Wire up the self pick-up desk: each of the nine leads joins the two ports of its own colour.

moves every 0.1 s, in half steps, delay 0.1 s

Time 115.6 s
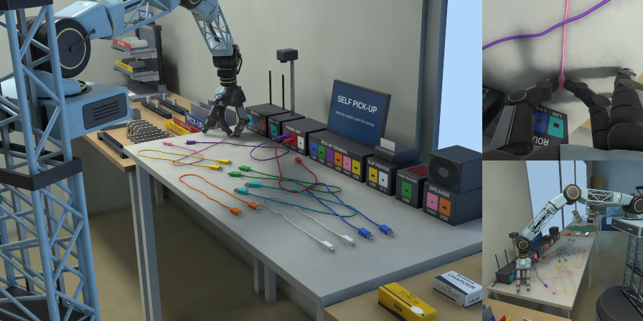C519 R484669820504600505419500558007t500481675i530606672m500512677r470611668e455530727

R471434498500462500500r500493504
R455444500500444500500i500504498r500493504
R437466496499434503500
R424486496499428503500r500495503
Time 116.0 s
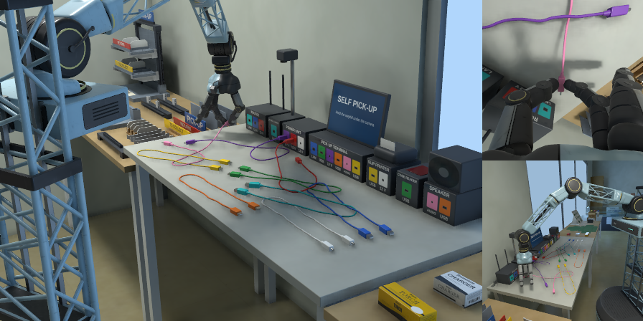C519 R479658820503600506407500537007t500481675i530604673m500512677r470603672e455522724

R425502498500426500500
R431522498500428500500i500499500r500497501
R444542498499436503500
R463560499499450503500i500497501
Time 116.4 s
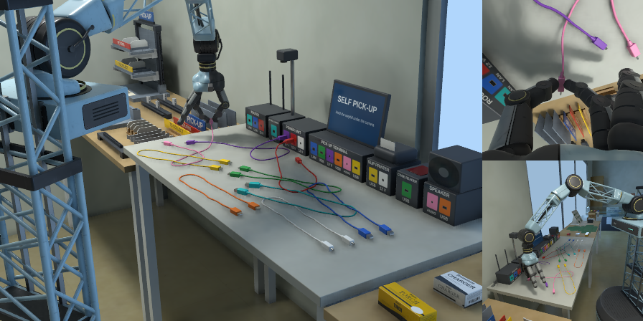C519 R462659819499600506402500481007t500481675i530606671m500512677r470598675e456522723

R481562501500464500500i500495503r500498501
R489550500500480500500i500494503r500497501
R494534500i500494503e507528502
R500516500
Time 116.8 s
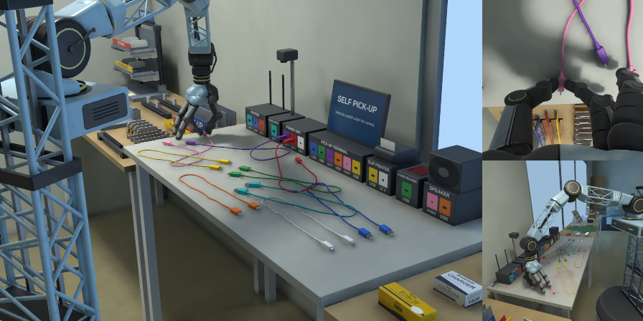C519 R458670819497600504408499460007t500481675i530601674m500512677r470595676e457530725

Ri500496502
hold
hold
R500500500
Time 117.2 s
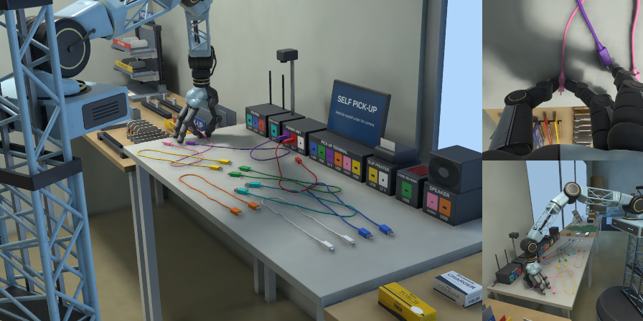C519 R458671819497600505408500460007t500482675i530596676m500512677r470594676e457530725

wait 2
R500500500500500500500
Rt500508497i500499500m500488495
R500502500t500503499m500495498
R499504498t500499500i500501500m500501500
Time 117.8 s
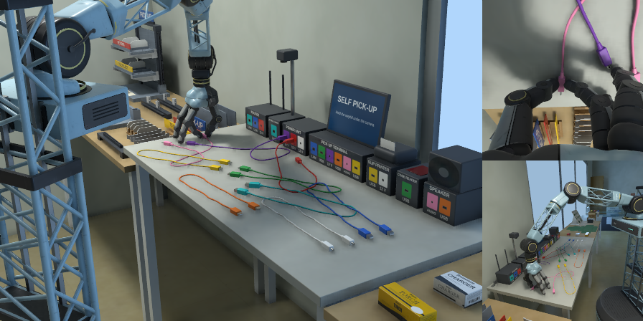C519 R458670820497600505408500460008t500481675i530595676m500513677r470594676e457530725

Ri500501500
Rt500498500
Rm500500499
Rt500496500m500502499
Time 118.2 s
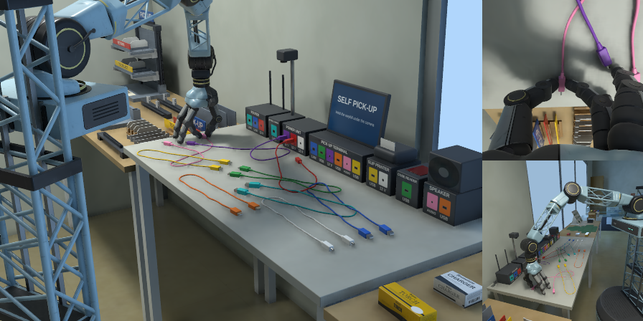C519 R458671819498600505408500460010t500481674i530596676m500514677r470594676e457530725

Rt500492501i500508496m500508500r500509496
Rt500490501i500516491m500510500r500517491
Rt500489502i500516490m500507501r500517491
R502500499t500490502i500514491r500516490
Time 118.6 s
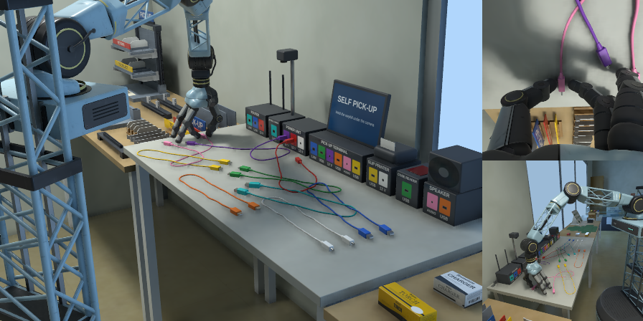C519 R458671819498600505408500460025t500475674i530609669m500523677r470608670e457530725

R500482500t500494502i500515488r500517487
R501460497501504502500t500500501m500497499r500512490
R507438478501528502500t500508498i500503498m500490497r500503498
R514430452500558500500t500513496i500493505m500484494r500492506
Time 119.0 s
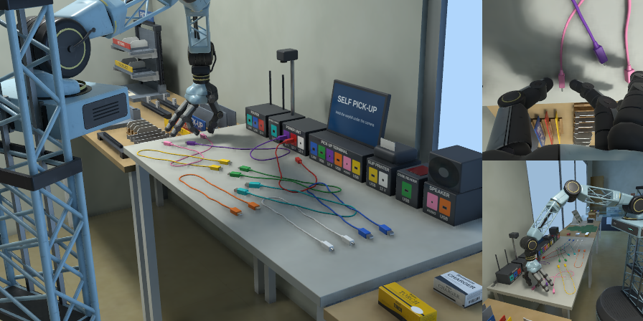C519 R459664818497600505406499466026t500472676i530623659m500521677r470623659e458524723

R520436435500580500500t500502500i500502498m500503501r500502498
R521448430500588500500t500499501m500508503
R522460432498590501500t500496502r500511491
R519464437498590501500
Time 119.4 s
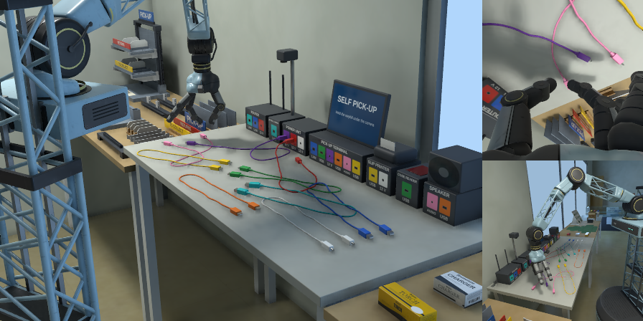C519 R463653805501600507403499525023t500476675i530623658m500522678r470620661e453504717

R516470441498590501500r500505496
R517474442498590501500
R518478444498590501500
R518480444498590501500
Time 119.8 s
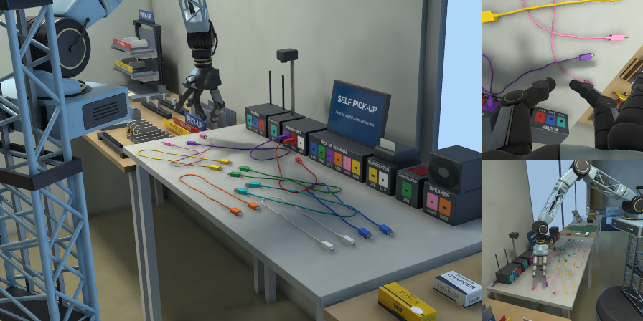C519 R466647793504600505437499578025t500475676i530624657m500523678r470624658e445492715

R516484445497590499500
R518486446497590499500
R516490447498590501500r500502498
R516492447498588501500
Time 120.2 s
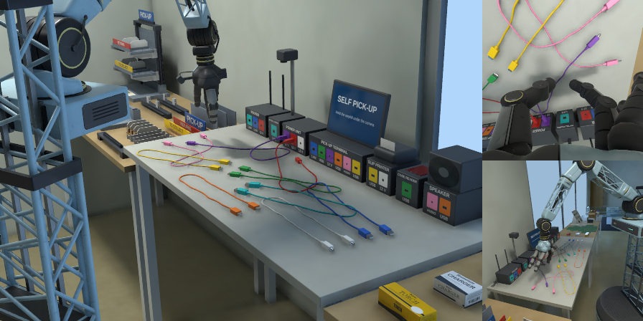C519 R470644782506600501496499600025t500475676i530624657m500523678r470623658e436485714

R516494447498588501500
R515496448497590499500
R517496449499590498500
R517498449500590500500
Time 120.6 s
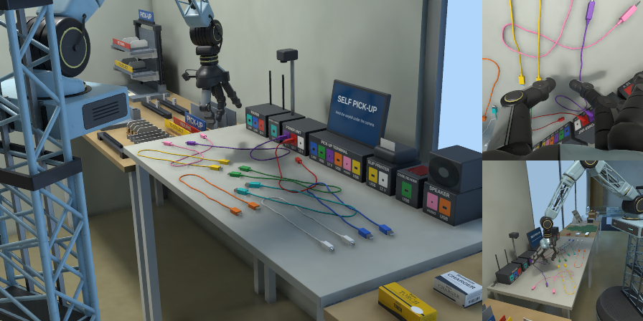C519 R473643771505600497556499583025t500475676i530624657m500523678r470623659e430482715

R517498449498590501500
R518502446498590501500
R516502447498588501500
R516502445500588500500
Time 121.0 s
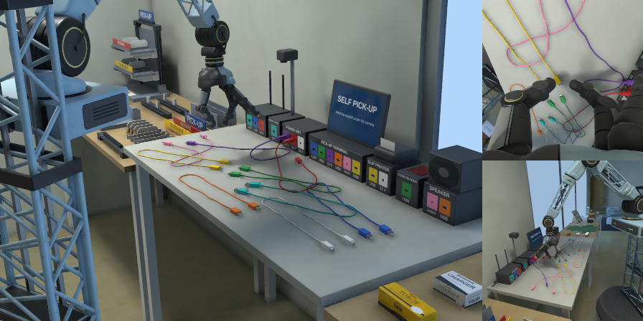C519 R476644760502600495594500533025t500475676i530624657m500523678r470623659e427481715

R518502446500590500500
R518504446498590501500
R518504444498590501500
R519506442498590501500
